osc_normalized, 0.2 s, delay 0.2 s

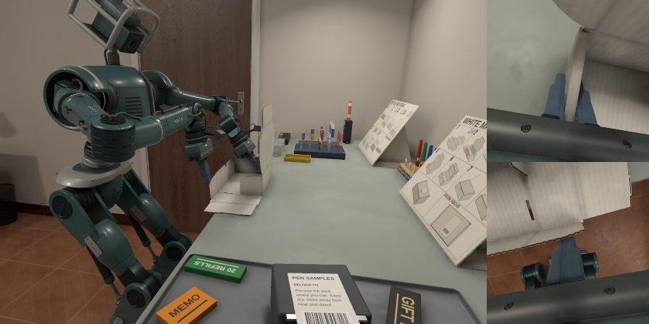R 394 -116 862, 22 -1 -98, -1 -100 1, 0. L 515 155 829, 60 1 -80, -1 -100 -2, 9. Base. Camera 699 -957 1165, -21 94 -27, 98 22 1

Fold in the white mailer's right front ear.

[0.138, 0.133, 0.009, 0.002, 0.015, 0.001, 1.00, 0.000, 0.000, 0.000, 0.000, 0.000, 0.000, 1.00, 0.000, 0.000, 0.000]
